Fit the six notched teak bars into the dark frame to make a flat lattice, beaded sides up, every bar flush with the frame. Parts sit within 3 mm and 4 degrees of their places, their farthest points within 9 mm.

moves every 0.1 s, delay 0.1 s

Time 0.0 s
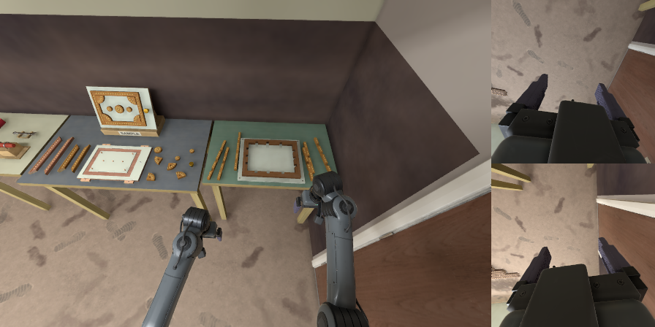C555 R560683324500600500600500496094e553643236 L459704303500600500600500496094e437650215 E503555

hold
B503499504
B509498515
B518496531
B527494545
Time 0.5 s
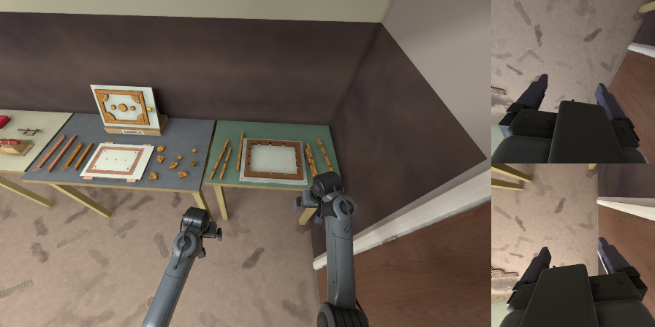C555 R558683325500600500600500497094e553643236 L458704303500600500600500497094e437650215 E503555

B534492556
B539493564
B541494569
B542493571
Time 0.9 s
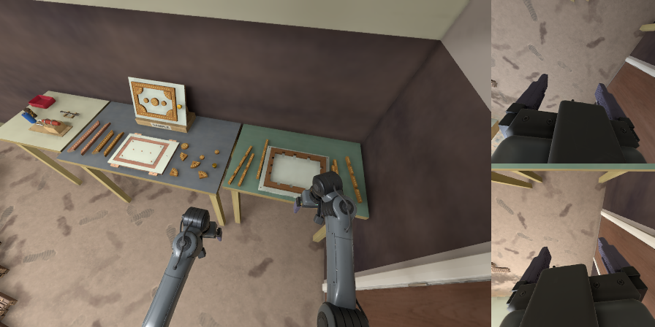C556 R562693322500600500600500499094e559653231 L462714298500600500600500499094e442661209 E503555

B541492569
B537492562
B531493553
B524494541
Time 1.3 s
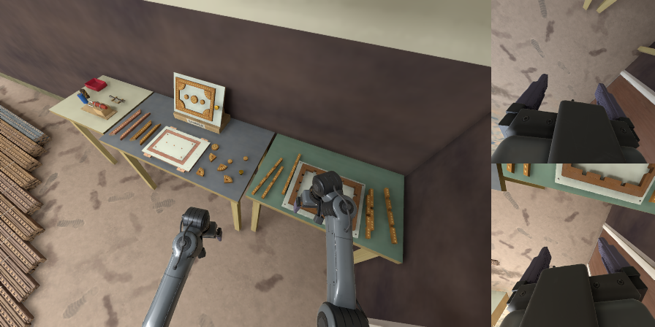C556 R559689328500600500600500500094e556649240 L459710302500600500600500500094e441656213 E503555

B516496527
B507498513
B504498509
B507493517
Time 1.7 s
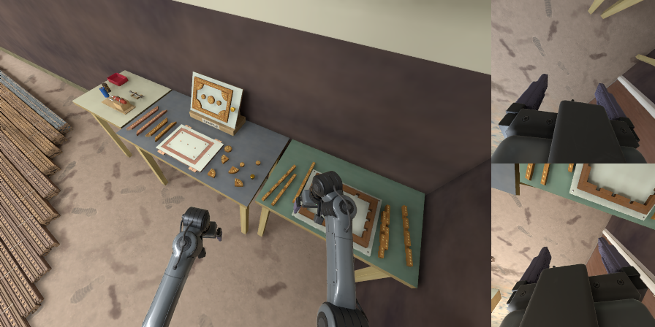C555 R565683325500600500600500496094e559643238 L464704304500600500600500496094e443650216 E503555

B514486532
B521481546
B528480558
B533478566
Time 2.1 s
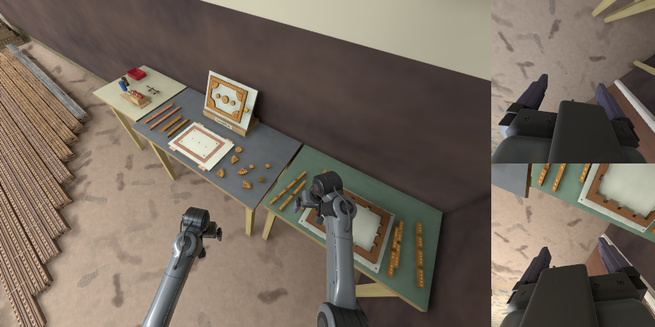C555 R560684334500600500600500501094e558643247 L460705308500600500600500501094e443651219 E503555

B535476570
B533474571
B531473568
B528475562
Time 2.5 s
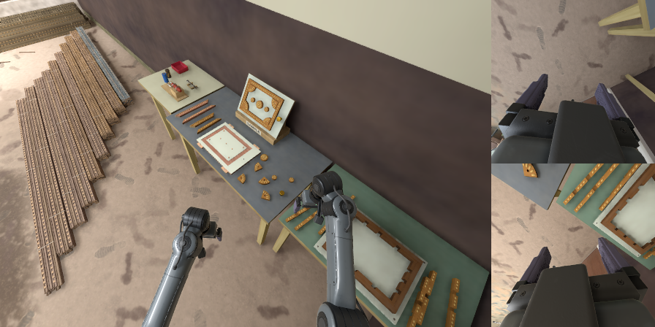C555 R559687326500600500600500498094e555647235 L459708303500600500600500498094e438654214 E503555

B524479553
B518484541
B511490527
B505495513
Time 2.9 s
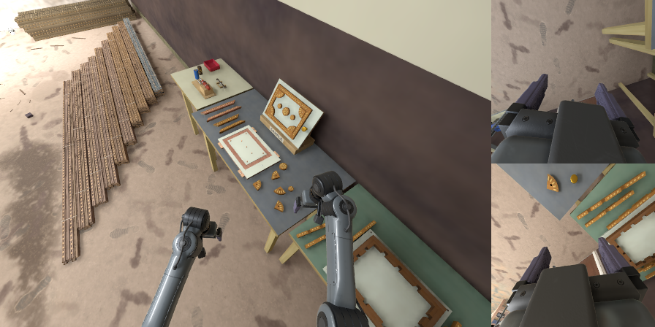C555 R562686324500600500600500498094e557646235 L461707300500600500600500498094e441654212 E503555

hold
hold
hold
hold
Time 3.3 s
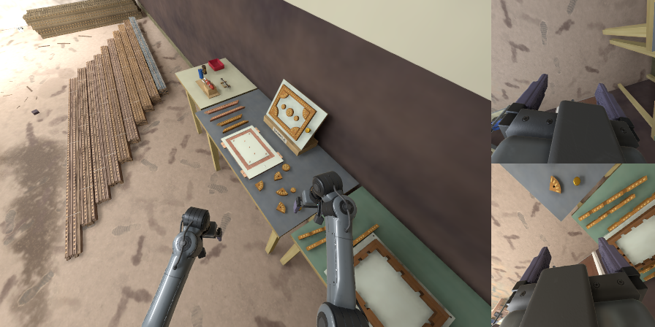C555 R558688321500600500600500495094e551648234 L457709302500600500600500494094e434655214 E503555

hold
E495501
E477503
E447508
E413512
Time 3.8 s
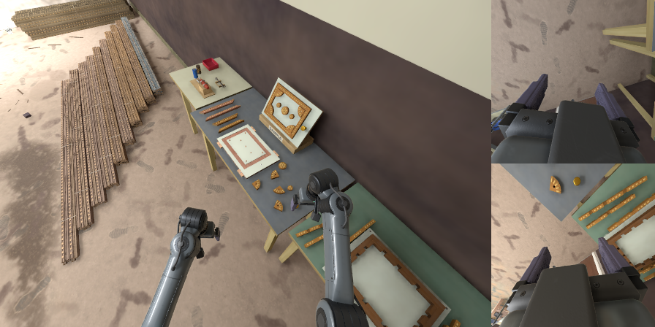C556 R556688323500600500600500497094e551648236 L455709301500600500600500497094e435655212 E500556

E384517
E365519
E360520
E368519
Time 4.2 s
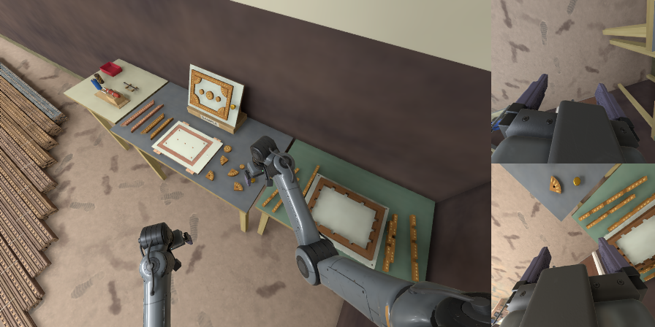C559 R515685344500600500591500542094e549645264 L434706280500600500591500542094e455652192 E467561

E389516
E421511
hold
hold
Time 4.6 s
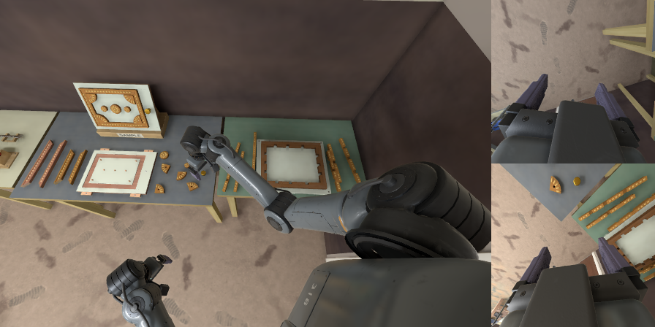C564 R457683335500600500559500581094e527643282 L419704239500600500559500581094e480650173 E445564

hold
hold
hold
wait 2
R501501504500503500460
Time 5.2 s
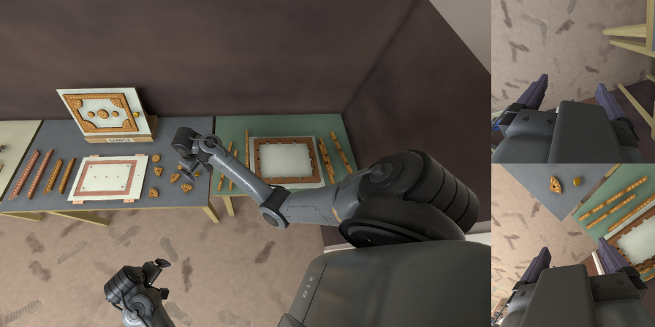C564 R450684331500600500553500585094e523644282 L418705233500600500554500584094e484652170 E442564

R503502508500506500460
R506503515500511500460
R508505521500515500500
R508506524500517500500
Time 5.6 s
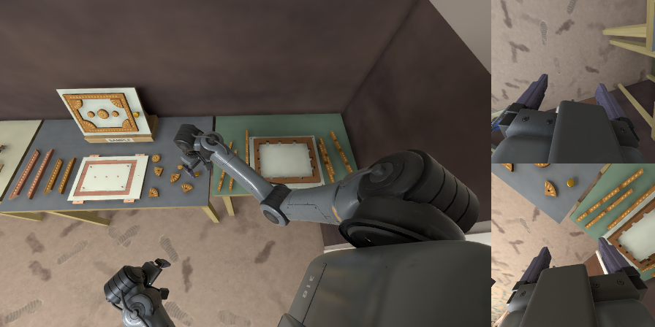C564 R453686337500600500566500575084e524644285 L418705233500600500554500584094e484652170 E442564

R508506525500518500460
R509505525500518500465
R509505525501518500500
R509506525501518500500
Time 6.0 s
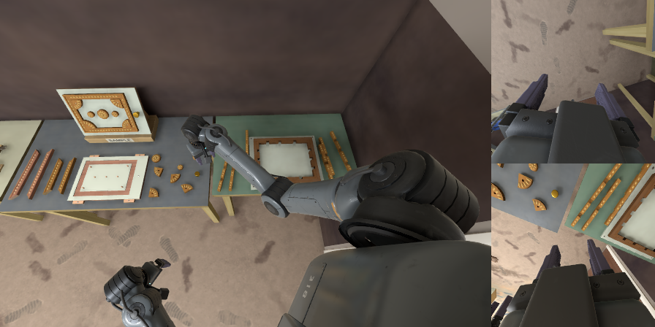C564 R457688348500600500584500554049e525643291 L418705233500600500554500584094e484652170 E442564

R509506525500518500500
R509506525500518500500
R509506525500518500500
R509506525500518500500
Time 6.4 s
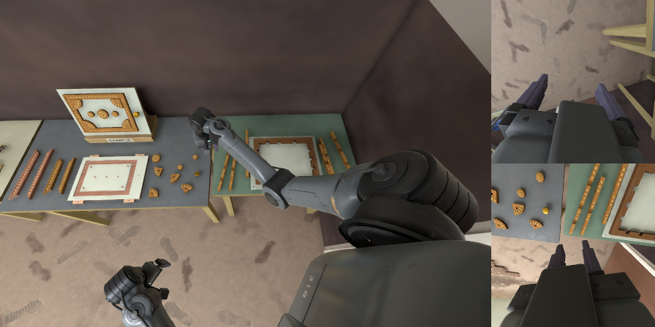C564 R461691359500600500596500529035e525641297 L418705233500600500554500584094e484652170 E442564

R509506525501518500500
R508505525501518500500
R509506524500518500500
R508505524500517500500
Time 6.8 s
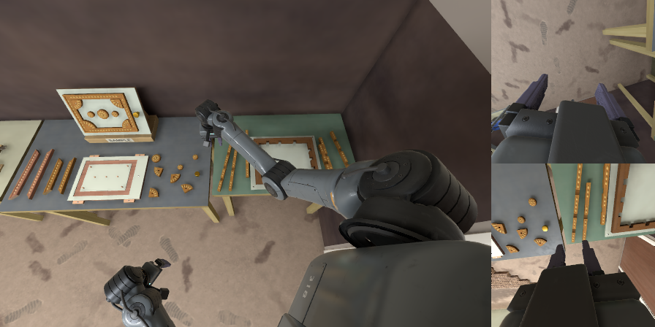C564 R464693369500600500600500505035e525639301 L418705233500600500554500584094e484652170 E442564

R508505522500516500500
R506504517501512500500
R504503510501508500500
R501501505
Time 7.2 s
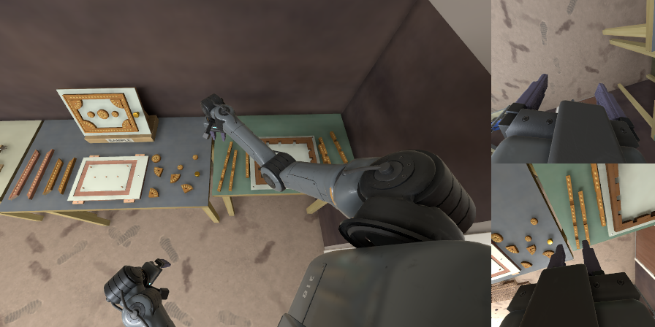C564 R467696377500600500598500482035e524635307 L418705233500600500554500584094e484652170 E442564

hold
hold
hold
hold
R500502500 L500502500
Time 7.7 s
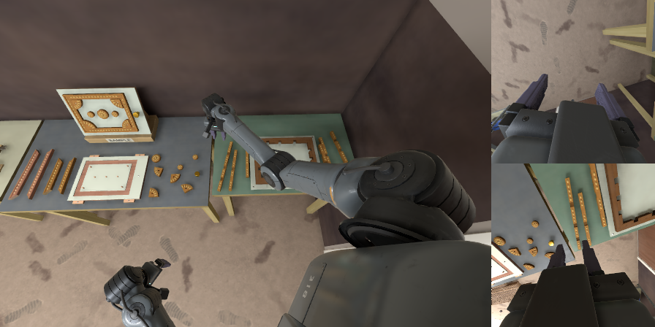C564 R467696378500600500598500482035e524635308 L418705233500600500554500584094e484652170 E442564

R500507500e500507500 L500507500e500507500
R500512500e500513500 L500512500e500513500
R501516499e500518500 L500516500e500518500
R500519500e500519500 L500519500e500519500
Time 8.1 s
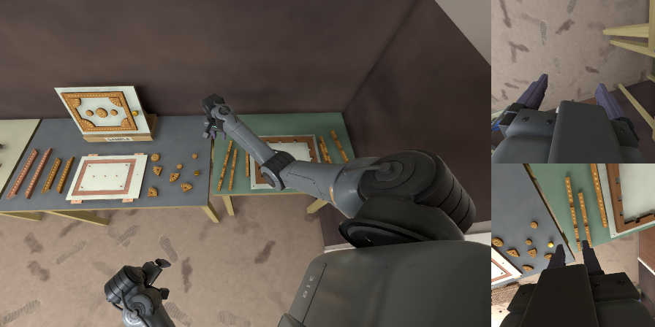C564 R467697382500600500598500482035e524635312 L418707237500600500554500584094e483652174 E442564

R500524500e500520501 L500523500e500520500
R500525500e500520501 L500526500e500520500
R500523500e500520500 L500523500e500520500
R500520500e500520500 L500520500e500520500
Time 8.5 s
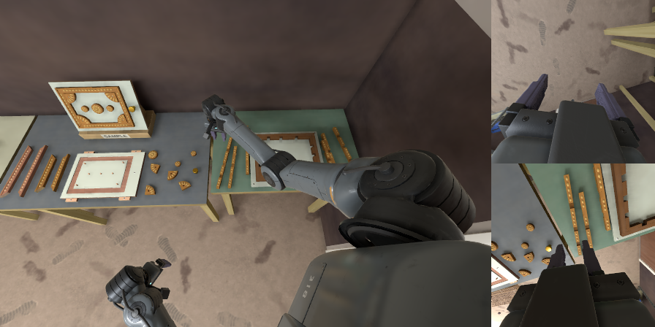C564 R467699380500600500598500482035e525636310 L419709234500600500553500585094e485652172 E442564

R500519500e500520500 L500519500e500520500
R500519500e500520500 L500519500e500520500
R500520500e500520500 L500519500e500520500
R500521500e500520500 L500520500e500520500
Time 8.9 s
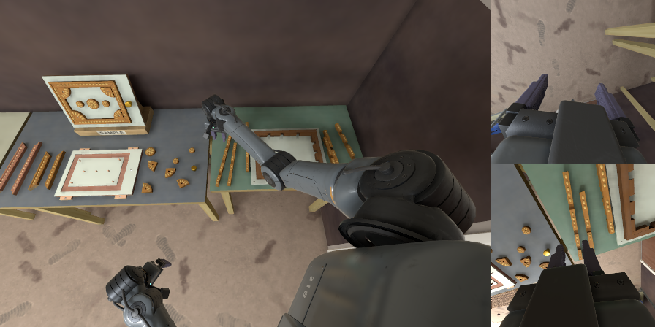C564 R471701379500600500598500482035e529639309 L422711234500600500553500585094e488656171 E442564

R500520500e500520500 L500520500e500520500
R500518500e500520500 L500519500e500520500
R500519500e500520500 L500520500e500520500
R500520500e500520500 L500519500e500520500
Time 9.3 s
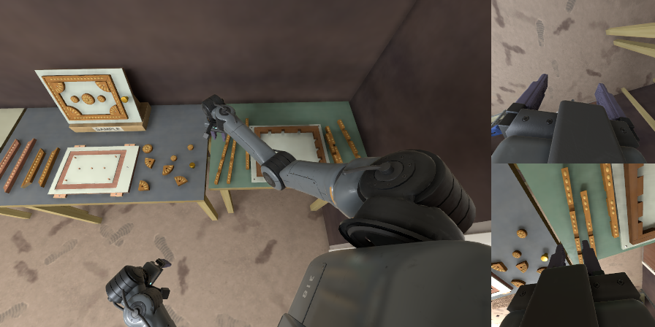C563 R467699383500600500598500482035e524637313 L418709238500600500554500584094e484653175 E442564

R500521500e499520500 L501520500e500520500
R500519500e499520500 L500519500e500520500
R500519500e500520500 L500520500e500520500
R500520500e500520500 L500520500e500520500
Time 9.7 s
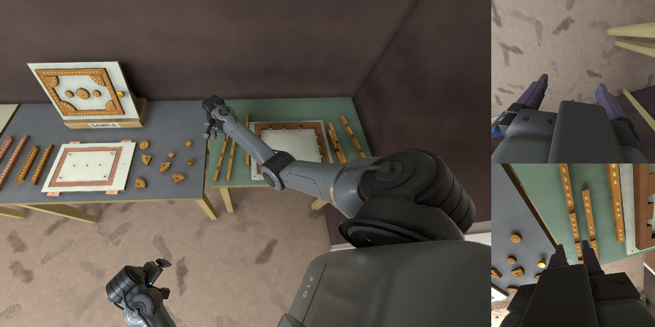C564 R469697383500600500598500481035e526633313 L419706238500600500554500584094e485650176 E442564

R500520500e500520500 L500520500e500520500
R500520500e500520500 L500520500e500520500
R500520500e500520501 L500520500e500520500
R500519500e500520500 L500519500e500520500
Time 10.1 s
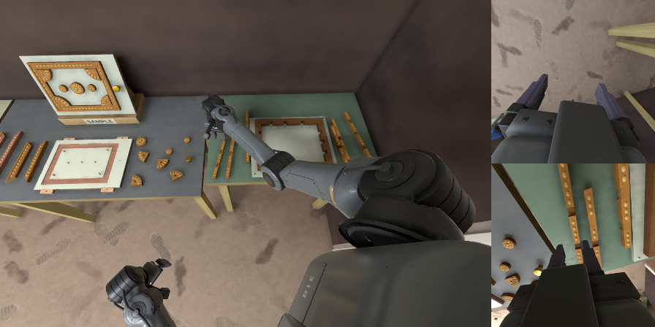C565 R468701376500600500598500482035e526639306 L420711231500600500553500585094e485655168 E442564

R500519500e500520500 L500520500e500520500
R500520500e500520500 L500520500e500520500
R500518500e500520500 L500517500e500520500
R500513500e500520500 L500513500e500520500
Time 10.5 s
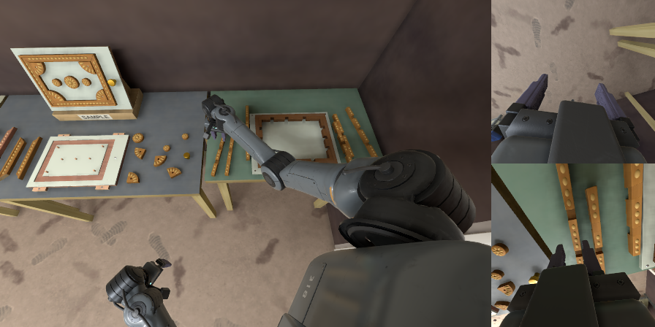C564 R470701379500600500598500481035e527639309 L420710234500600500554500584094e486655171 E442564

R500508500e500514500 L500508500e500513500
hold
L500501500
hold
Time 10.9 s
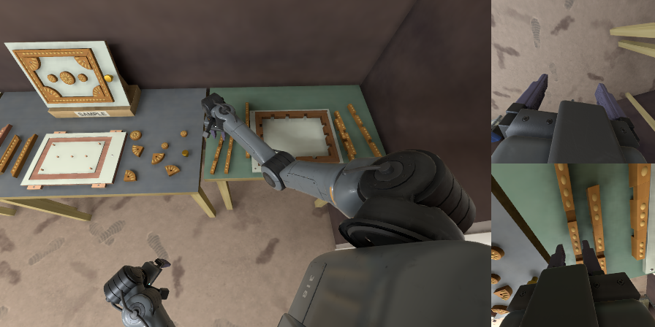C564 R467693384500600500598500481035e524632313 L417702239500600500554500584094e482649176 E442564

hold
R500501500
R500501500
R502506498
R504513496499501501500
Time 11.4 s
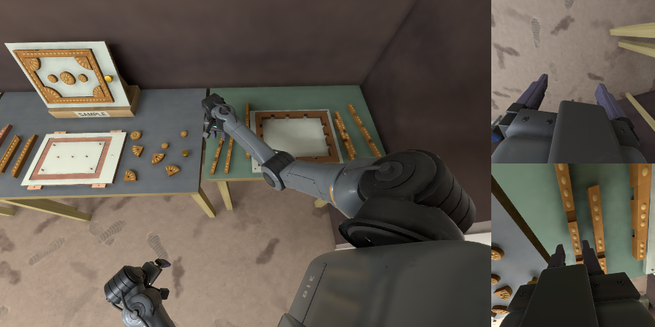C564 R467693384500600500598500481035e524633313 L417703239500600500554500584094e482649176 E442564

R504517496
R502515498500500500465
R500511499
R500506500
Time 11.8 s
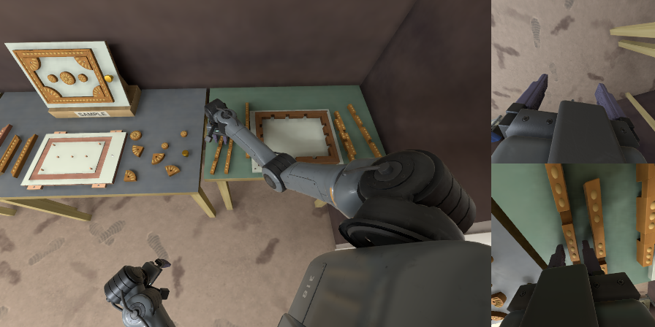C564 R468700382500600500598500480035e525633312 L417703239500600500554500584094e482649176 E442564

R500503500
hold
hold
hold
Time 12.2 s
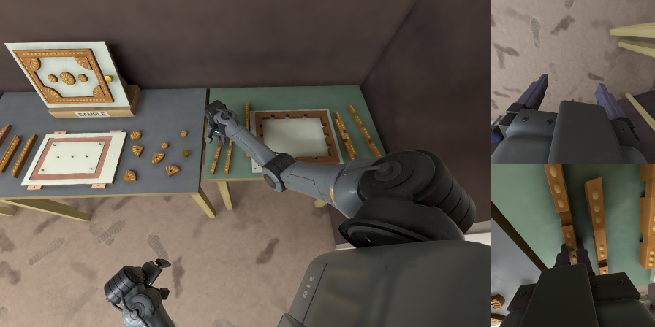C564 R468701382500600500598500480016e524633312 L417703239500600500554500584094e482649176 E442564

hold
R500492500
R501482500
R507470500500503500500
R515463499500506500500
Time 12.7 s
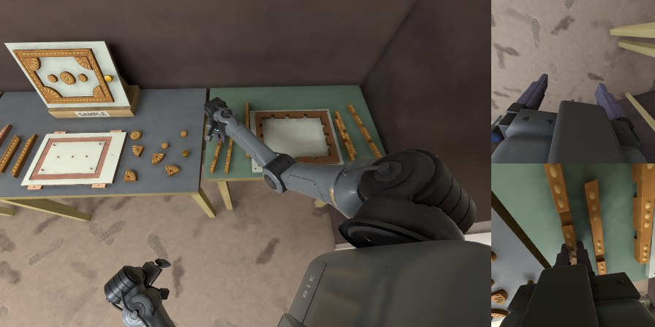C564 R470693382500600500598500479016e526635311 L417703239500600500554500584094e482649176 E442564

R527471497500511501500
R538485495500516501500
R544495494500518501500
R544499494500519501500
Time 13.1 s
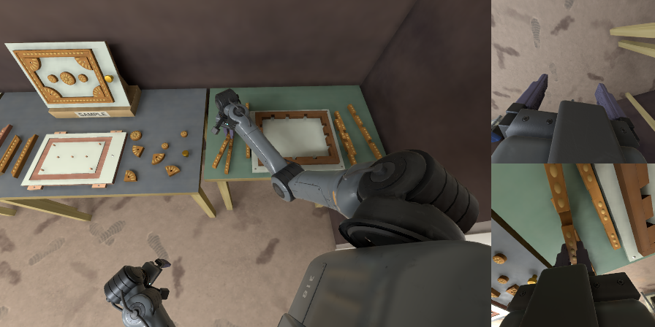C564 R482685381498600501592502461016e532639306 L417703239500600500554500584094e482649176 E442564

R544500495501519501500
R544500496501519500500
R544501495500519500500
R544501495501518501500
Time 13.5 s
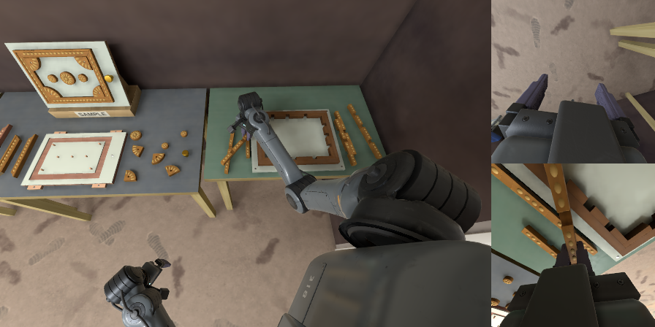C564 R502685378497600503577504436016e543645299 L417703239500600500554500584094e482649176 E442564

R544500495501518501500
R544500495501519500500
R544500496501519500500
R544500496501518500500e514504483
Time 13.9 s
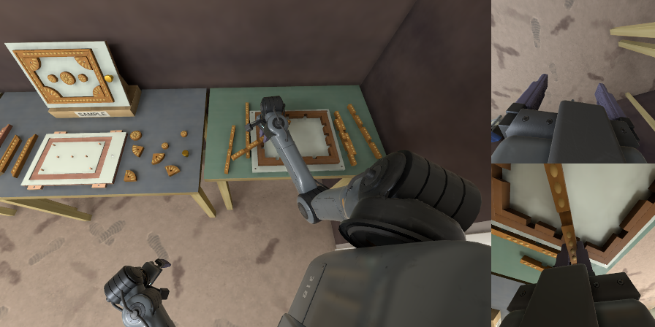C564 R521685376497600505556506417016e552648291 L417703239500600500554500584094e482649176 E442564

R544500495501518500500e513503484
R544501495501519500500
R545501496501519500500
R544501495501518500500
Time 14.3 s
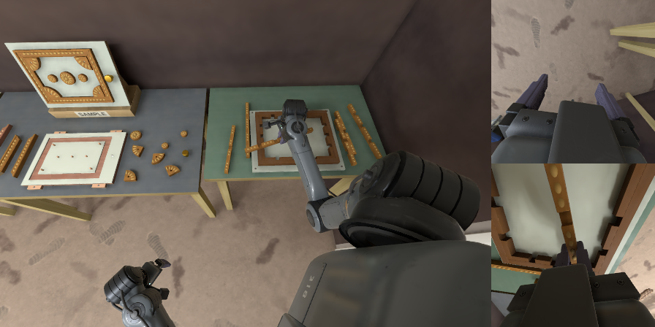C564 R544685374498600508527508404016e559649283 L417703239500600500554500584094e482649176 E442564

R543504495502518500500
R539508496502516499500
R526513497501511499500
R513514498500506500500
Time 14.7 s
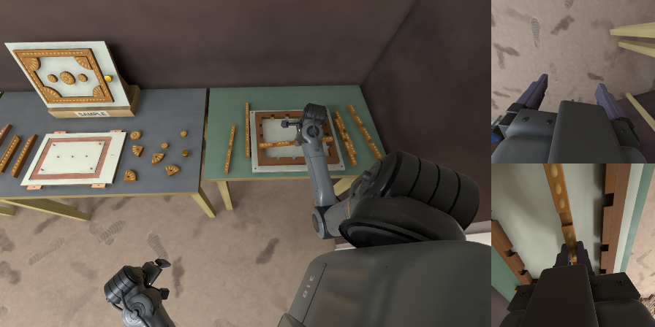C564 R560688372500599510504510401016e562649278 L417703239500600500554500584094e482649176 E442564

R505509499
hold
hold
hold
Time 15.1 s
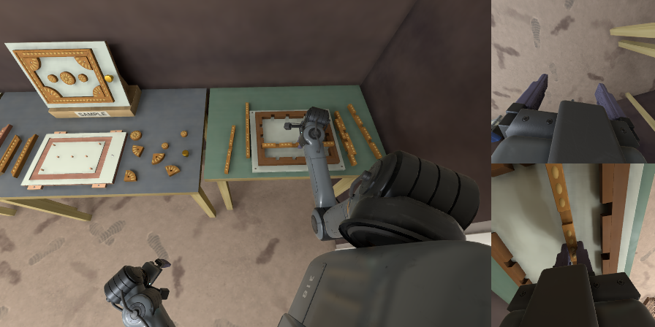C564 R561691371500599510502510401016e561649278 L417703239500600500554500584094e482649176 E442564

hold
R499498501
R499496501499500500500
R500495500498500500500
R500499500
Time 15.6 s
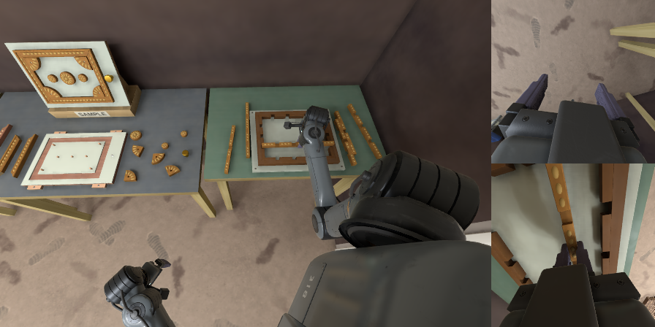C564 R561689372500600509502509400016e562649279 L417703239500600500554500584094e482649176 E442564

R500503500
R500505499500500499500
R500504499
R500504498500499497500
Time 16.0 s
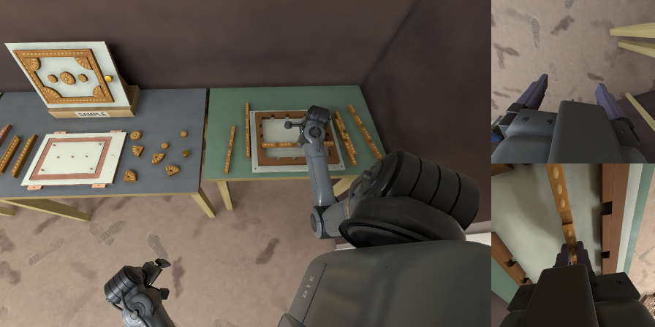C564 R561690372499600509502509400016e560649279 L417703239500600500554500584094e482649176 E442564

R500504498
R498504498
R497502500 L500500500
R497502500
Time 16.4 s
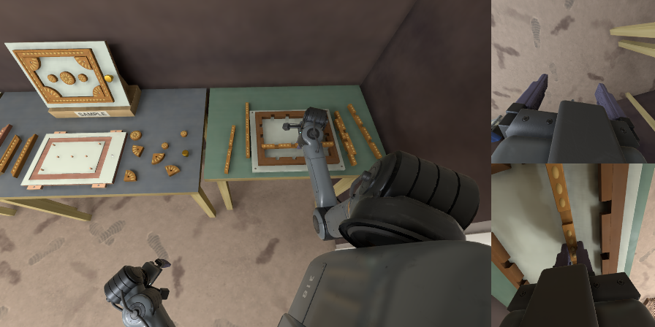C564 R560692371502600509502509400016e562649278 L417703239500600500554500584094e482649176 E442564

R498502500499500501500
R498503498498500501500
R498503498497501501500
R499504498495501501500
